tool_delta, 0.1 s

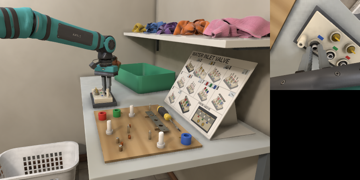R -145 295 1030, 0 100 0, -91 0 42, 15. Camera 376, 0 28 96, 100 1 0

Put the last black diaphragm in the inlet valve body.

R500500504500500500485
